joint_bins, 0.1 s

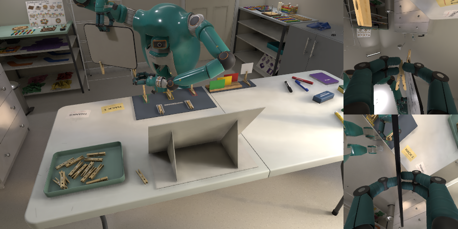R joints 132 57 -69 91 -63 108 -114, 455 -105 1156, 0 0 -100, 100 7 0, 1, tips 0 -11 129, 12 7 130, -12 7 131. L joints 69 63 -80 113 28 26 -61, 398 -20 890, 6 -100 0, 100 6 1, 3, tips 0 12 129, 12 -8 130, -12 -10 130. Torso joints 422. Base. Camera 1371 710 1451, -73 -38 -57, -44 90 -3

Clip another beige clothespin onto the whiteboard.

128 128 128 128 128 128 128 0 128 128 128 128 128 128 128 128 128 128 127 128 128 128 127 128 0 128 128 128 128 128 128 128 128 128 128 128 128 128
